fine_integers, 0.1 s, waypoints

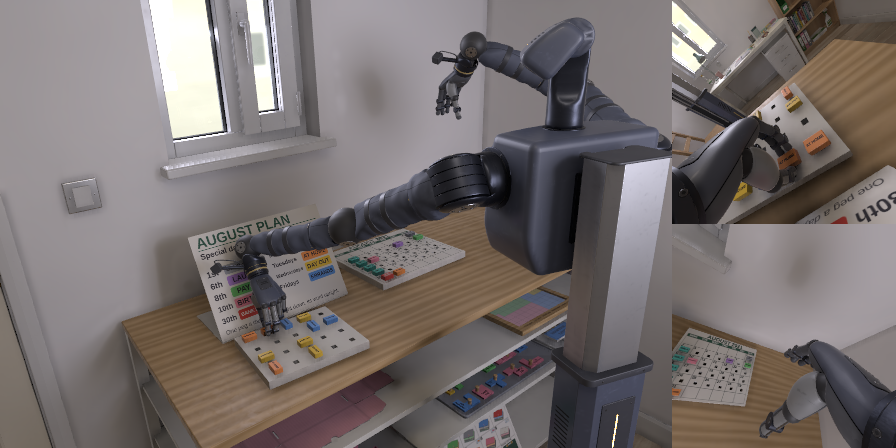R 614 -55 516, 0 0 -100, 100 0 0, 96, tips 15 -12 123, 21 106 124, 4 106 125, -13 107 122, -28 104 102. L 392 598 40, -7 -2 -100, 97 25 -7, 22, tips 15 -29 124, 24 -66 125, 6 -65 125, -10 -40 66, -22 -39 60. Base. Camera -792 725 745, 90 -26 -34, -29 -95 -6
61368,-5462,51633,-22212,-22214,6,9600,1496,-1197,12309,2111,10564,12424,396,10617,12530,-1254,10668,12163,-2815,10435,10223,39245,59762,4039,-19010,-24428,854,2175,1476,-2856,12447,2361,-6566,12517,607,-6494,12548,-969,-3993,6580,-2157,-3880,5957,0,0,0

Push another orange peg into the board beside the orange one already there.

61397,-5455,51629,-22212,-22211,3,9600,1493,-1193,12310,2112,10562,12425,394,10616,12531,-1256,10666,12164,-2816,10434,10224,39281,59727,3970,-19027,-24430,850,1698,1477,-3154,12447,2361,-6288,12518,608,-6229,12546,-972,-3985,6579,-2060,-3887,5819,-1,5,0
